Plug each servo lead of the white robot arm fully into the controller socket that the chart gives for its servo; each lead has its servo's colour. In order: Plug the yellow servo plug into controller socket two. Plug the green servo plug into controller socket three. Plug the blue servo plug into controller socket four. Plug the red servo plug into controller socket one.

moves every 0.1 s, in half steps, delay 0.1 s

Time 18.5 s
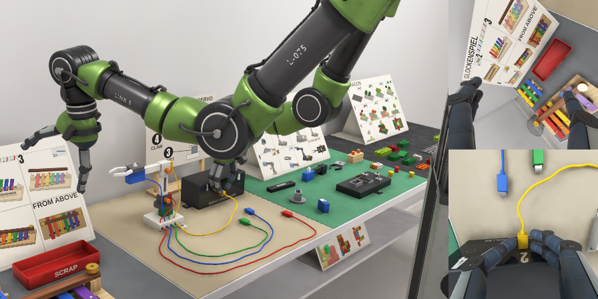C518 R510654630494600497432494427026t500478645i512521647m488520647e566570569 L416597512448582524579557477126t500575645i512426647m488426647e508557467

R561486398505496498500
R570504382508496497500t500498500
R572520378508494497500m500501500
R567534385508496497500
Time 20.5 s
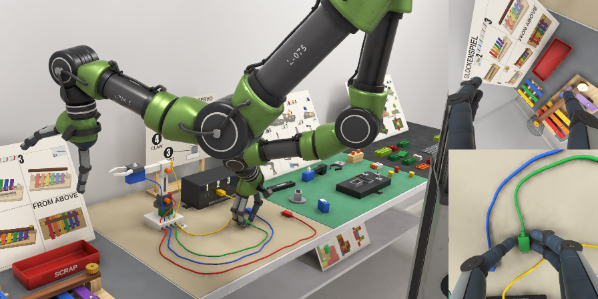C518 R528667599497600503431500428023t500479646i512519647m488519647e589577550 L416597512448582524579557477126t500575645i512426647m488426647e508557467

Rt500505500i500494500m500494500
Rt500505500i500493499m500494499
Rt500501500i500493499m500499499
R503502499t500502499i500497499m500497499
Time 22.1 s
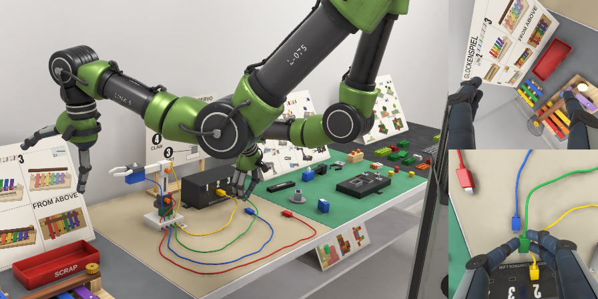C518 R527656622493600498431494428009t500487644i512512646m488514647e584576556 L416597512448582524579557477126t500575645i512426647m488426647e508557467

R476508574
R472508551499500502500
R480506528
hold
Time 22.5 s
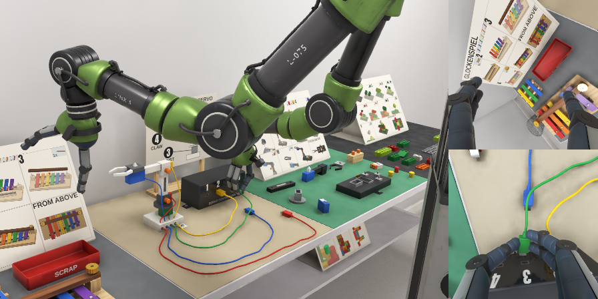C518 R523658634492600496430492429009t500487644i512512646m488514647e575573566 L416597512448582524579557477126t500575645i512426647m488426647e508557467

hold
R500496500502500501500
hold
hold
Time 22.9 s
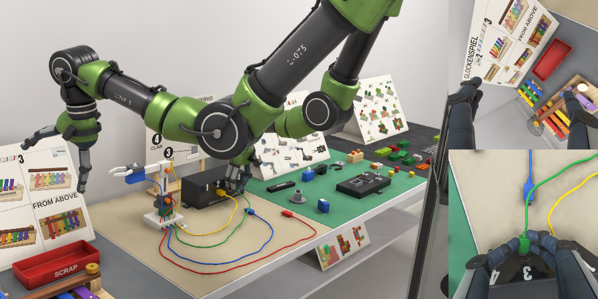C518 R522658635492600497430492429009t500487644i512512646m488514647e573572568 L416597512448582524579557477126t500575645i512426647m488426647e508557467

hold
hold
R500498500
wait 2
R501498498
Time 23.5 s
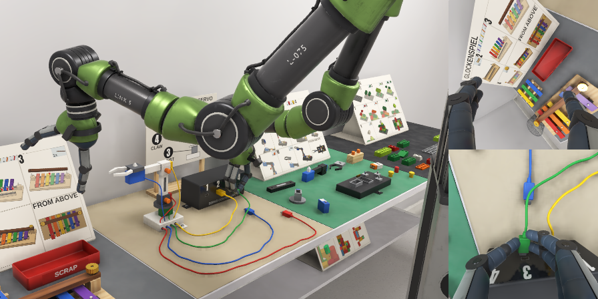C518 R522658635492600497430492429009t500487644i512512646m488514647e573572568 L416597512448582524579557477126t500575645i512426647m488426647e508557467

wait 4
R500498500498492499500
R499498502497482501500
R498498504496476500500
R500498504495476502500
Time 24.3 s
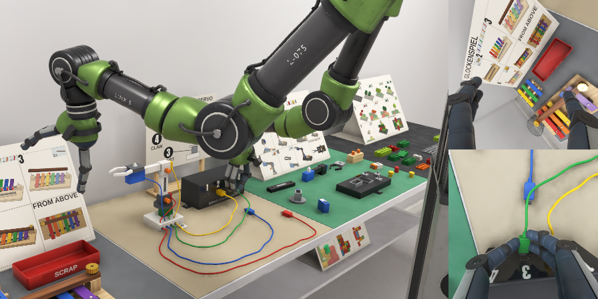C518 R521658636492600496433492426009t500487644i512513646m488514647e573572568 L416597512448582524579557477126t500575645i512426647m488426647e508557467

R498498506497482501500
R495498507
R493498508
R491498507
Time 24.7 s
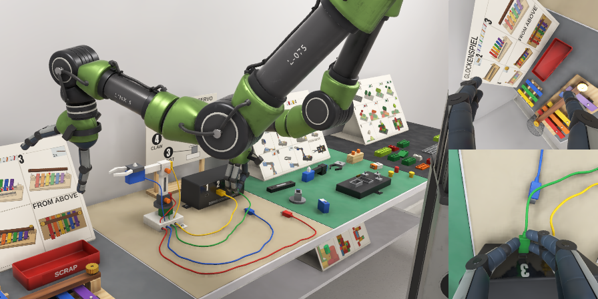C518 R521658637492599493442490419009t500487644i512513646m488514647e573572568 L416597512448582524579557477126t500575645i512426647m488426647e508557467

R490498509
R487496512
R485496515
R482496517
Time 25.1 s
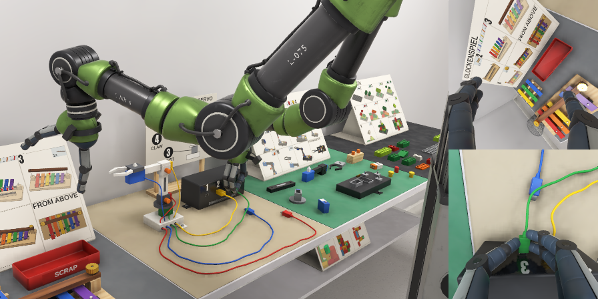C518 R520658638493599493442490419009t500487644i512513646m488514647e571571570 L416597512448582524579557477126t500575645i512426647m488426647e508557467

R485496515
hold
R493498508
R500496500
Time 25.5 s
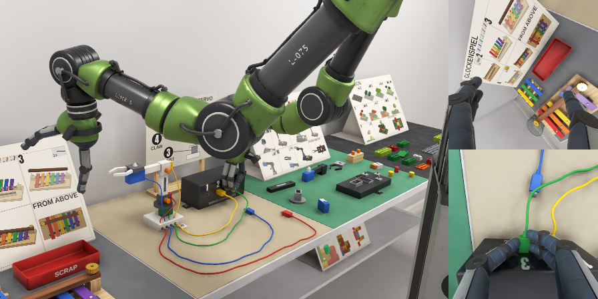C518 R519658639493599493442490419009t500487643i512513646m488514647e569570572 L416596512448582524579557477126t500575645i512426647m488426647e508557467

R503496497
R504498495
R504498495
hold
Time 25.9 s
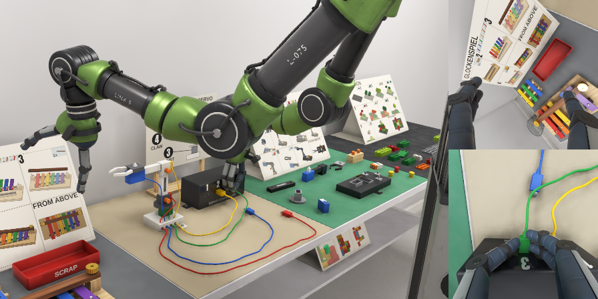C518 R519658639493599493442490419009t500487643i512513646m488514647e570571571 L415597512448582524579557477126t500575645i512426647m488426647e508557467

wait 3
R502498496t500519490i500483492m500481491
R501498498t500505497i500496497m500494496
Rt500488501i500512500m500510499
R501494498t500482502i500517501m500516500
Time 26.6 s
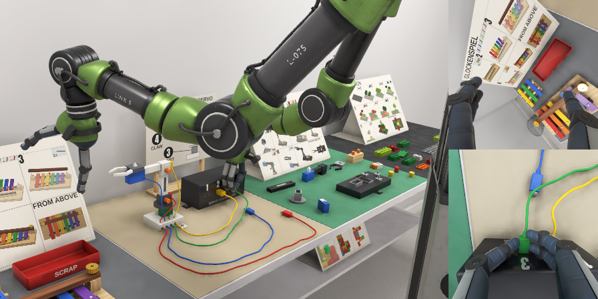C518 R519658639492599493442490419011t500486643i512513646m488515646e571571571 L416597512448582524579557477126t500575645i512426647m488426647e508557467

R503478497t500481502i500519501m500517500
R508460490500502500500t500489501i500511500m500510500
R524456467503510499500t500497500i500504500m500503500
R541462441506518496500
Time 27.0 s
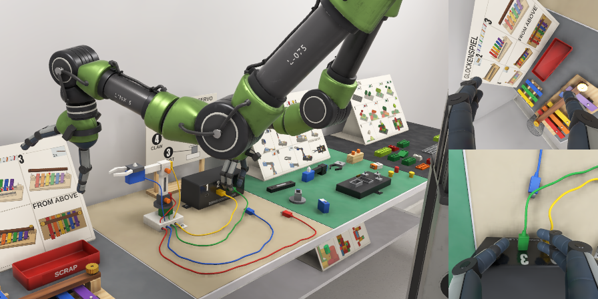C518 R519655638492599493442490419046t500468645i512531647m488531646e572571570 L416597512448582524579557477126t500575645i512426647m488426647e508557467

R557484413509526495500i500499500
R567502400511532494500
R568522396511532494500
R565536405509530493500
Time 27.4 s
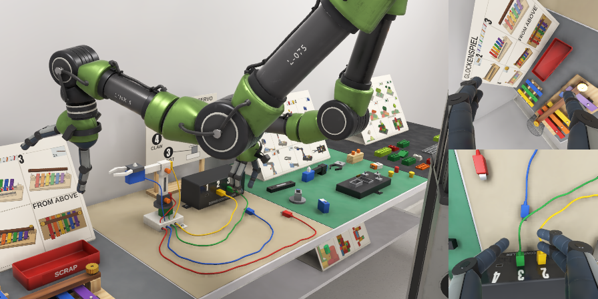C518 R528652625494600500430496429045t500469645i512530647m488530646e581575559 L416597512448582524579557477126t500575645i512426647m488426647e508557467

R549546427
R532546453
R519534475501504498500
hold
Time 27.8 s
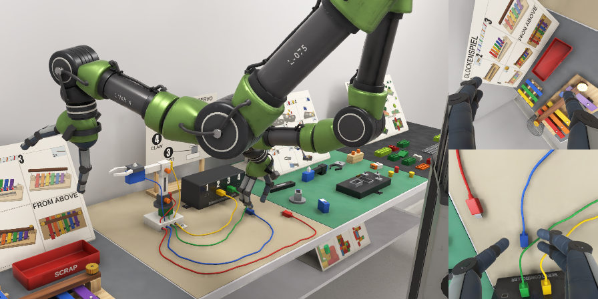C518 R536659614497600503423500436045t500469645i512530647m488530646e589577551 L416597512448582524579557477126t500575645i512426647m488426647e508557467

hold
hold
hold
R502514496498502499500t500504500i500496500m500496500
R501528498494504498500i500495500m500495500
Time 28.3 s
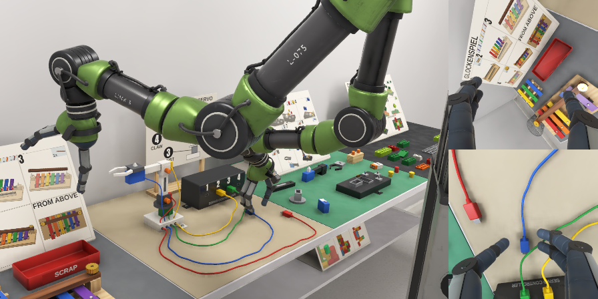C518 R536661613498600504423500437045t500469645i512530647m488530646e590577551 L416597512448582524579557477126t500575645i512426647m488426647e508557467

R495536507493504497500t500505500i500495500
R487534516495504496500t500501500i500499500m500499500
R477522530t500507499i500495499m500495499
R471510538t500502500i500498500m500498500
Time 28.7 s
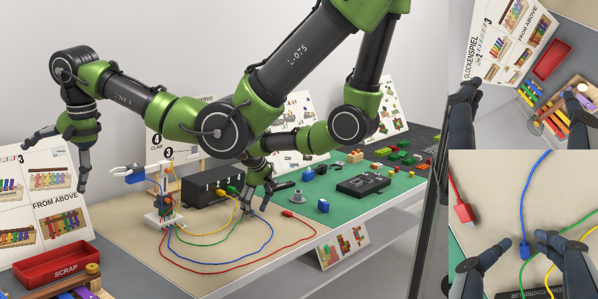C518 R536666614499600501421500438035t500473645i512526647m488526646e585576554 L416597512448582524579557477126t500575645i512426647m488426647e508557467

R468502541t500507498i500494499m500494499
R471498538t500499500i500501500m500501500
R486496518501500503500t500499501i500501501m500500501
R503496497503500503500i500502501
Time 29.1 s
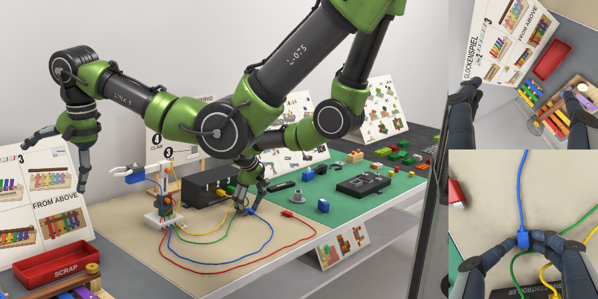C518 R531668620500600500421500439027t500478644i512522646m488522646e578574560 L416597512448582524579557477126t500575645i512426647m488426647e508557467

R516496481505500504500m500500501
R521496476507500505500
R515496480
hold
